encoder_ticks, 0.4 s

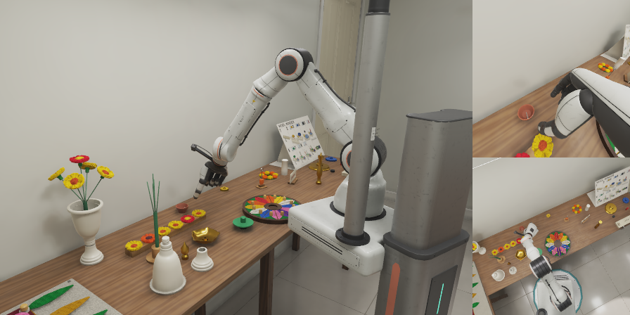R joints -28 36 110 87 -26 -8, 687 268 103, 24 36 -90, 81 -59 -2, 52, tips 21 16 177, 21 117 179, 9 62 105, -14 58 94, -31 56 84. Torso joints 578. Base. Camera -628 860 681, 82 -49 -29, -51 -86 1
1728,2461,3295,3037,1751,1960,52,21,16,177,21,117,179,9,62,105,-14,58,94,-31,56,84,578,0,0,2048

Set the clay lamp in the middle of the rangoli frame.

1723,2541,3210,2946,1792,1982,52,21,16,177,21,117,179,9,62,105,-14,58,94,-30,56,84,578,0,0,2048
